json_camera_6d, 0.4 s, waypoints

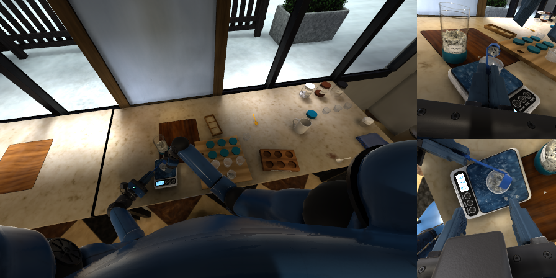R -214 135 820, -42 49 76, -1 -84 54, 66. L -324 197 852, 52 -63 57, 85 44 -28, 6. Base. Head -10 57. Camera 922, 0 -54 -84
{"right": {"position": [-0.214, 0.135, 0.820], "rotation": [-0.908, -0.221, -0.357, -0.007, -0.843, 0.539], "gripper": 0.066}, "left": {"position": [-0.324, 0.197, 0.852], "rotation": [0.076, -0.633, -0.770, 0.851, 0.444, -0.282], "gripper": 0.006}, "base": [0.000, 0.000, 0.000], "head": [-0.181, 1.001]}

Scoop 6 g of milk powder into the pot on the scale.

{"right": {"position": [-0.213, 0.135, 0.819], "rotation": [-0.908, -0.221, -0.357, -0.007, -0.843, 0.538], "gripper": 0.066}, "left": {"position": [-0.319, 0.177, 0.833], "rotation": [0.249, -0.770, -0.587, 0.847, 0.467, -0.254], "gripper": 0.000}, "base": [0.000, 0.000, 0.000], "head": [-0.181, 1.000]}
